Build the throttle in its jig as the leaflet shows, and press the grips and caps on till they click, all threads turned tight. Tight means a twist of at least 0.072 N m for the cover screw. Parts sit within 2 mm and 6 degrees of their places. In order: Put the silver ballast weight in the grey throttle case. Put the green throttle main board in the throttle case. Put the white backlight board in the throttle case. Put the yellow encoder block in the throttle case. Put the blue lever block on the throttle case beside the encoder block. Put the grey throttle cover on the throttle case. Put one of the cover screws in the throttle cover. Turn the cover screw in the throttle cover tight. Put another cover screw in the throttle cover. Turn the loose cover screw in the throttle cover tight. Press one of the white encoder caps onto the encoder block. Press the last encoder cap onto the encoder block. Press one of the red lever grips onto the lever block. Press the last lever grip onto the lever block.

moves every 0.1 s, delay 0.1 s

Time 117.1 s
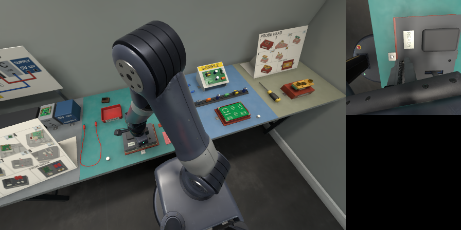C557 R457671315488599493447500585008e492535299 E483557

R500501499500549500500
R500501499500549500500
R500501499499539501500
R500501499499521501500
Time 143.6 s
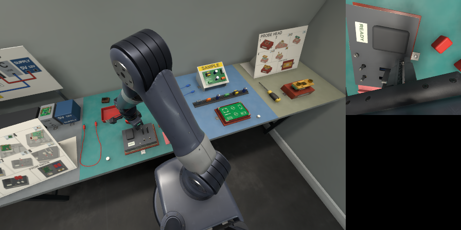C557 R450672338500600499438500578008e486542308 E483557

R501499500500553500500
R501499499500553500500
R501499499500550500500
R501499499500531500500
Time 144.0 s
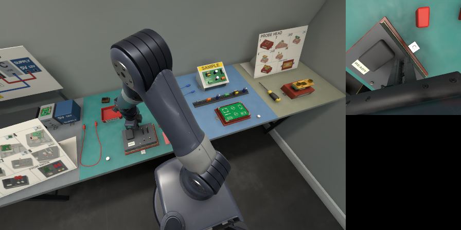C557 R450672338500600499514501599008e486542308 E483557

R501499499500511500500
hold
hold
R501499500500500500510
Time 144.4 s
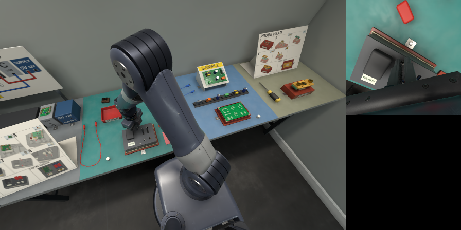C557 R450672338500600500541501591008e486542308 E483557

R501499500500500500506
hold
hold
R501499499500496500500
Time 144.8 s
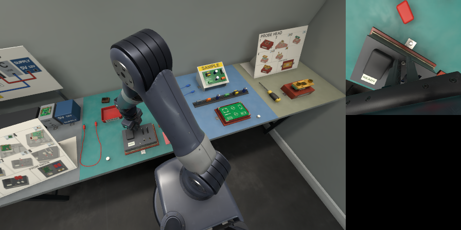C557 R450672338500600500541500591014e486542308 E483557

R501499499500477500500
R501499500500457500500
R501499500500449500500
R501499500500448500500
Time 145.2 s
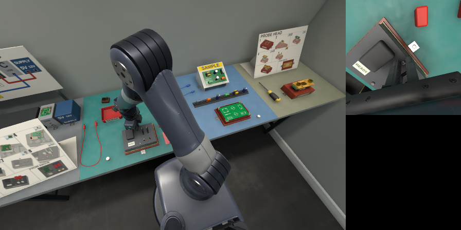C557 R450672338500600500498500600014e486542308 E483557

R501499500500446501500
R501500500500446501500
R501500500500446500500
R501499499500447500500
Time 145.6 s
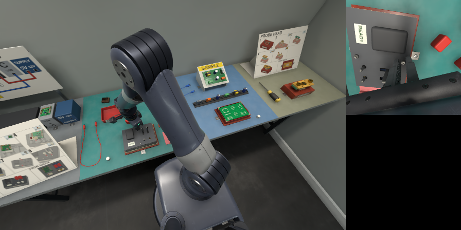C557 R450672338500600500425500567014e486542308 E483557

R501499499500447500500
R501499500500447500500
R501500500500446500500
R501500500500446500500
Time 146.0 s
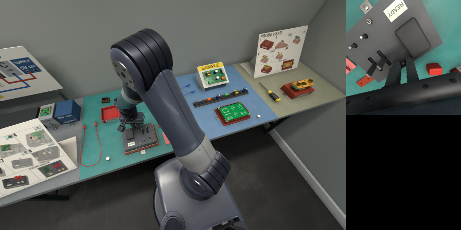C557 R450672338500600500400500492014e486542308 E483557

R501499500500447500500
R501499500500447500500
R501499500500446500500
R501500499500446500500
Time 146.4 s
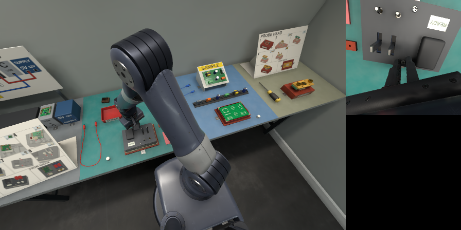C557 R450672338500600500438500422014e486542308 E483557

R501500499500447500500
R501499500500447500500
R501499500500447500500
R501499500500447500500
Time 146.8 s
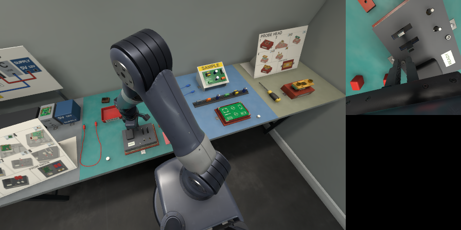C557 R450672338500600499514499401014e486542308 E483557

R501499500500447500500
R501500500500447501500
R501500499500446501500
R501499499500446500500
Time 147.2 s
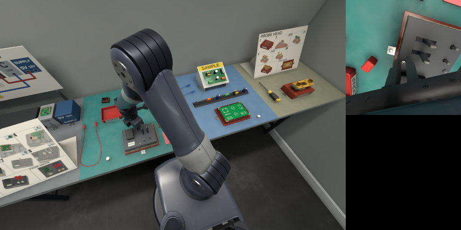C557 R450672338500600499581500442014e486542308 E483557

R501499500501446500500
R501500500501447500500
R501500500500447500500
R501499500500450500500
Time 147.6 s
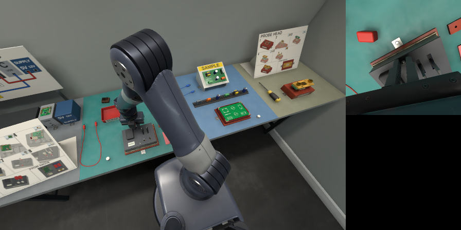C557 R450672338500600500598500520014e486542308 E483557

R501499500500469500500
R501499499500489500500
hold
R501500500500500500486
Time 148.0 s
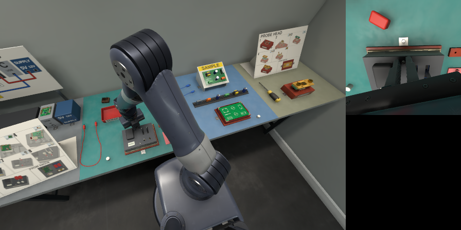C557 R450672338500600500584500555014e486542308 E483557

hold
hold
hold
R500499500500504501500
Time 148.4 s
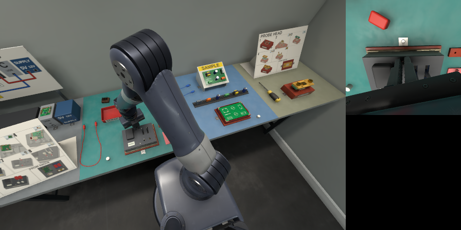C557 R450672338500600500584500555008e486542308 E483557

R500499500500522501500
R500499500500543500500
R500499500500552500500
R500499499500553501500
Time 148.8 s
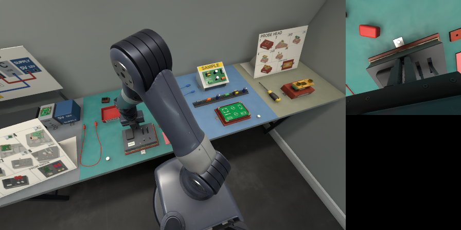C557 R450672338500600500599500514008e486542308 E483557

R500499499500553501500
R500499499500554500500
R500499500500554500500
R500499500500554500500
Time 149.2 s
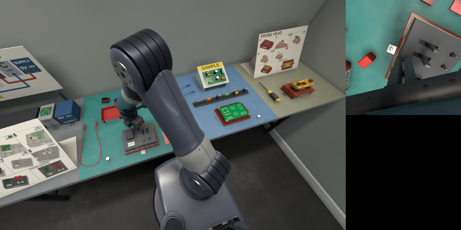C557 R450672338500600500579500438008e486542308 E483557

R500499500500554501500
R500499500500554501500
R500499500500554500500
R500499500500554500500
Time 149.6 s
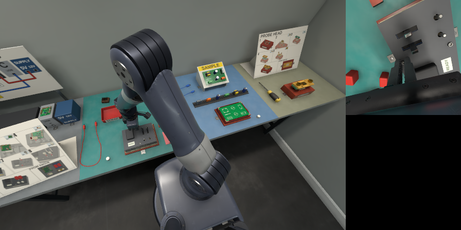C557 R450672338500600500509500400008e486542308 E483557

R500499500500554501500
R500499500500553501500
R500499500500553500500
R500499500500554500500
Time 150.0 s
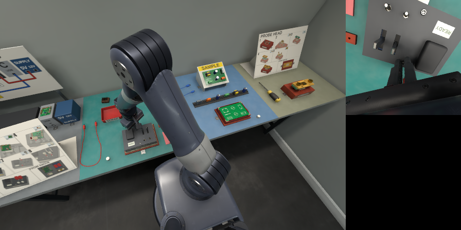C557 R450672338500600500433500426008e486542308 E483557

R500499500500553501500
R500499500500553501500
R500499500500554500500
R500499500500554500500
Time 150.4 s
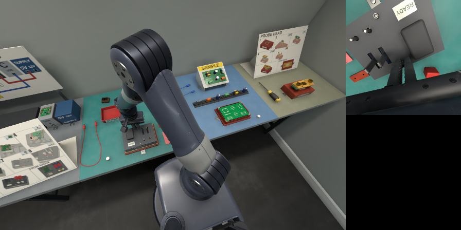C557 R450672338500600499400500498008e486542308 E483557

R500499500500553500500
R500499500500554500500
R500499500501554500500
R501499499501554500500
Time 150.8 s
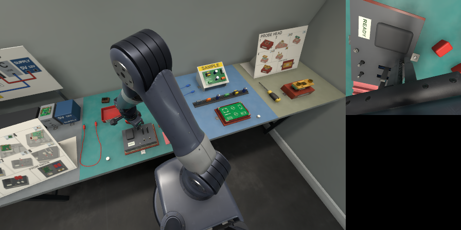C557 R450672338500600499430501571008e486542308 E483557

R501499499500554501500
R501499499500553501500
R501499500500553500500
R501499500500550500500
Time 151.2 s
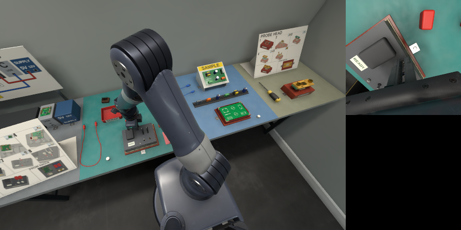C557 R450672338500600500504500600008e486542308 E483557

R501499500500531500500
hold
hold
hold
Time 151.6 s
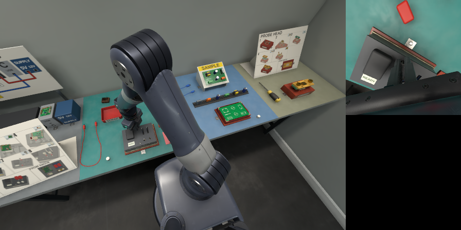C557 R450672338500600500540500591008e486542308 E483557

R500499499500500500510
R500499499500500500506
R501499500
hold
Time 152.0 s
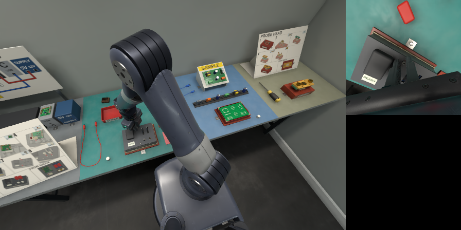C557 R450672338500600500540500591014e486542308 E483557

R501499500500488500500
R501499499500466500500
R501499499500451500500
R501499500500448500500
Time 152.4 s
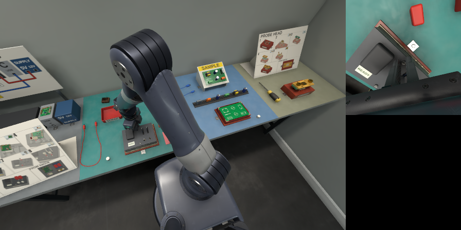C557 R450672338500600500507500600014e486542308 E483557

R501499500500447500500
R501500500500446501500
R502500500500447501500
R502499500500447500500
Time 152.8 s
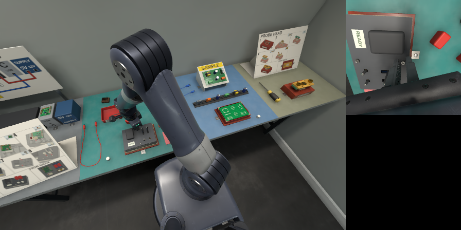C557 R450672338499600500433500574014e486542308 E483557

R501499499500446500500
R500500499500447500500
R501500500500447500500
R501499500500446500500
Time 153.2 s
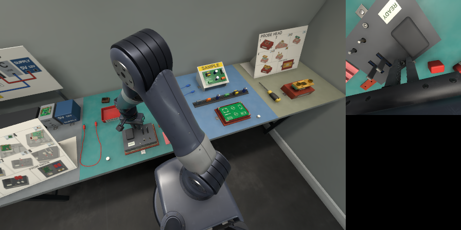C557 R450672338500600500400500502014e486542308 E483557

R501499500500446500500
R501499500500447500500
R501499500500447500500
R501499500500446500500
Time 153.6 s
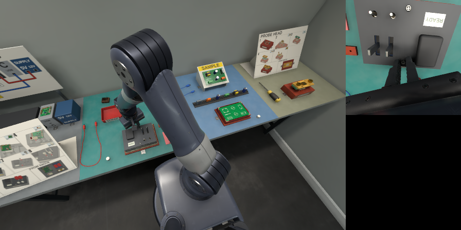C557 R450672338500600499430499429014e486542308 E483557

R501500499500447500500
R501500499500447500500
R501499500500446500500
R501499500500447500500
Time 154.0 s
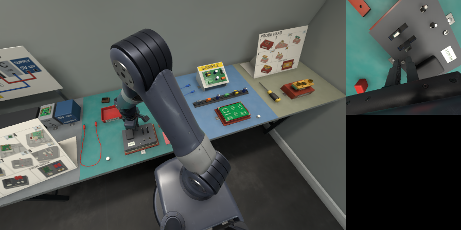C557 R450672338500600499504499400014e486542308 E483557

R501499500500447500500
R501500499500446501500
R501500500502446500500
R501500500504446498500
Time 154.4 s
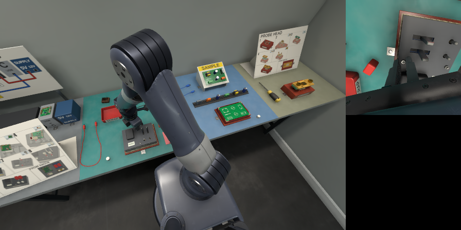C557 R450672338500600500576500435014e486542308 E483557

R501499500505447498500
R501500500506447499500
R501500500507447500500
R501500500506447502500
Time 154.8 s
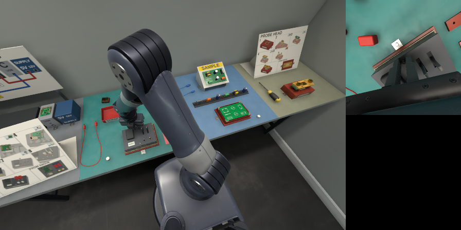C557 R450672338499600508599500510014e486541306 E483557

R501501500504459502486
R502501500502481501500
R501501500501496500500
hold
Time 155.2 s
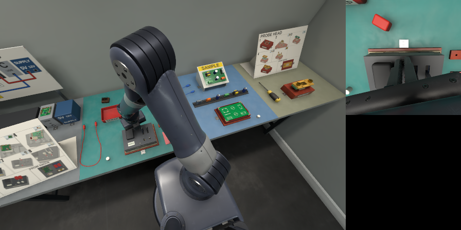C557 R450672338492599511584500555008e487540305 E483557

R500501500500512501500
R500501500500532501500
R500501500500547500500
R500501500500553500500
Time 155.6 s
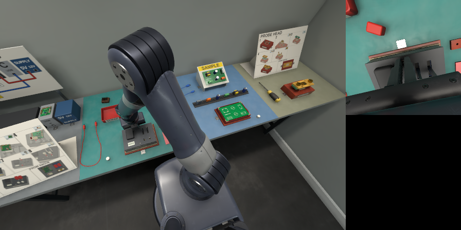C557 R450672338496599513596500527007e487540304 E483557

R500501500500555500500
R501501500500555500500
R501501500500555500500
R501501500500555501500
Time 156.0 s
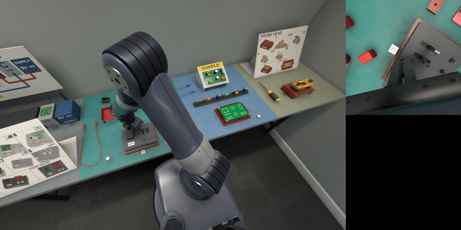C557 R450672338507599511586500449007e484542304 E483557

R501501500500555500500
R501501500500555500500
R501501500500555500500
R501501499500556500500
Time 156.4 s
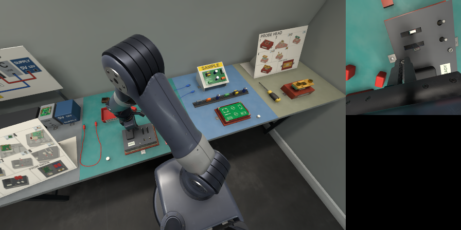C557 R450672338513599503521500402007e482544306 E483557

R502501499500555500500
R502501499500554500500
R501501499500555500500
R501501499500555500500
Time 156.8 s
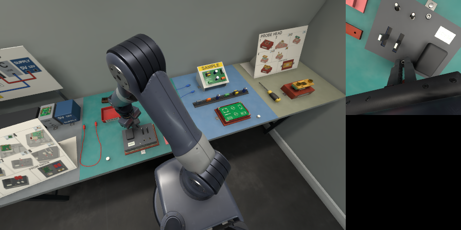C557 R450672338511599492444500417007e483545310 E483557

R501501499500544500500
R501501499499523500500
R501501499499508500500
hold
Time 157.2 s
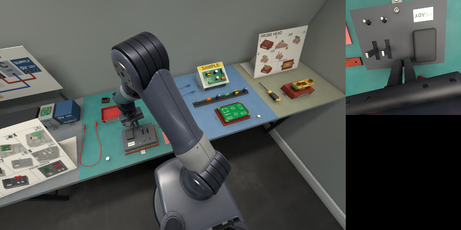C557 R450672338506599487411499455007e484545311 E483557

R501501499500511500500
R501501499500532500500
R501501499499548500500
R501501498499554500500
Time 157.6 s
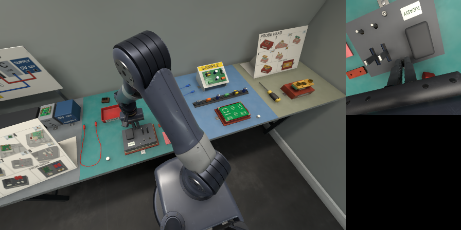C557 R450672338502599486401499484008e485545312 E483557

R501501498499546500500
R500501499500524500500
hold
hold
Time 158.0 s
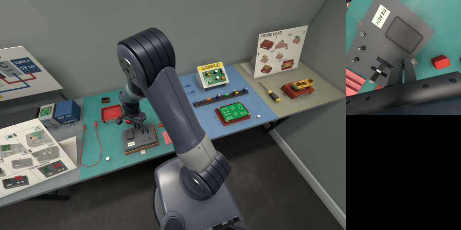C557 R450672338495599487406499534007e488543312 E483557

R500501499499511500500
R500501499499532500500
R500501499500549500500
R500501499500554500500
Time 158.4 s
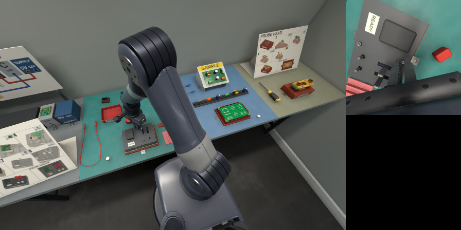C557 R450672338491599489421500561007e488543312 E483557

R500501499500544500500
R500501499499524500500
hold
hold
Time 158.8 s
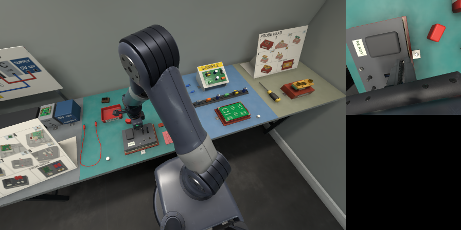C557 R450672338487599494460500592007e489541310 E483557

R500501499500511500500
R500501499500532500500
R501501499500548500500
R501501499500553501500
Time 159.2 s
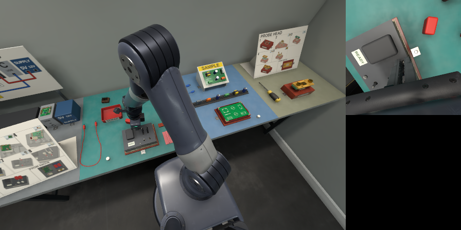C557 R450672338486599499490500600008e490541309 E483557

R501501499500544501500
R500501499499524500500
hold
hold
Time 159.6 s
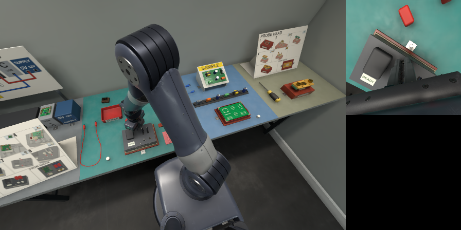C557 R450672338487599506540500592007e489540307 E483557

R500501499500501501510
R500501499500501500506
hold
hold
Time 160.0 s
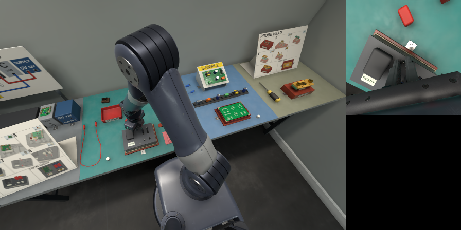C557 R450672338487599506540500591013e489540306 E483557

R501500500
R501487500
R500470499500500501518
R495459493500495500500
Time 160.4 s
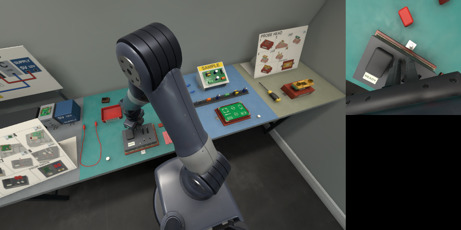C557 R450668338487599506541500591013e491539305 E483557

R489458485500489498500
R478472474501482496500
R469491464501475495500
R465504459501471495500
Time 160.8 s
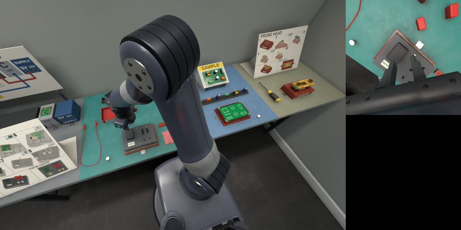C557 R442654329490599504520498598031e496532295 E483557

R466510459500471496500
R465513459499470496500
R465514460499471496500
R468521462499473496500
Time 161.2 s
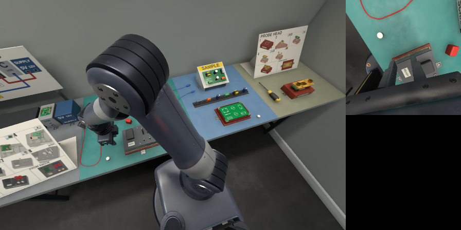C557 R427658311496600502475498597031e485536290 E483557

R472528466499476497500
R481534477499483499500
R491536489499491500500
R497525497
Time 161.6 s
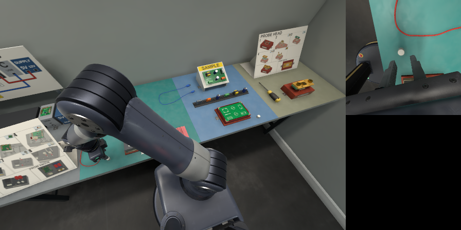C557 R416671299500600500447500585031e471545286 E483557

hold
R501500500
hold
R501500500
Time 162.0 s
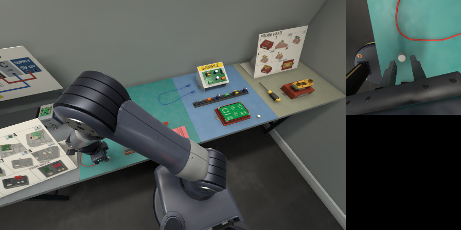C557 R416675298500600500446500584031e467549287 E483557

R501507498
R502515497
R502516497
R501513499
